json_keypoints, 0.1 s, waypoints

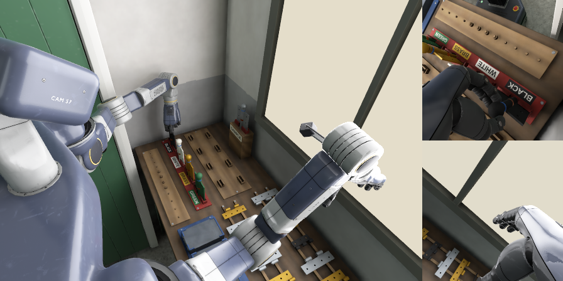R 581 -198 1259, 0 0 -100, 100 0 0, 96, tips 15 -12 123, 21 106 124, 4 106 125, -13 107 122, -28 104 102. L 485 577 989, 21 35 -91, 47 78 41, 19, tips 15 -29 124, 24 -63 125, 6 -63 125, -10 -43 56, -22 -42 51. Base. Camera 111 -338 1749, 42 63 -66, 83 -55 0
{"right": {"points": [581.5, -197.8, 1378.7, 523.3, -198.1, 1258.8, 639.3, -198.1, 1258.6], "thumb": [15.0, -12.1, 123.1], "index": [21.1, 105.7, 124.2], "middle": [4.0, 106.3, 125.3], "ring": [-12.5, 106.7, 121.6], "little": [-28.1, 104.4, 102.2]}, "left": {"points": [459.7, 535.4, 1099.1, 494.1, 592.3, 997.3, 475.8, 561.7, 981.5], "thumb": [15.1, -28.8, 124.4], "index": [23.6, -62.6, 125.3], "middle": [5.7, -63.1, 125.0], "ring": [-10.0, -43.0, 55.6], "little": [-21.9, -41.7, 51.0]}, "base": [0.0, 0.0, 0.000]}

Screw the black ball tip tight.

{"right": {"points": [581.7, -198.2, 1378.6, 523.6, -198.4, 1258.6, 639.6, -198.4, 1258.5], "thumb": [14.9, -12.0, 123.1]}, "left": {"points": [458.4, 536.3, 1099.0, 496.2, 592.1, 997.6, 475.2, 560.9, 981.0], "thumb": [15.1, -27.0, 124.4], "index": [23.6, -64.2, 125.1], "middle": [5.7, -64.7, 125.0], "ring": [-10.2, -43.3, 55.4], "little": [-21.3, -40.8, 51.7]}, "base": [0.2, 0.2, 0.000]}
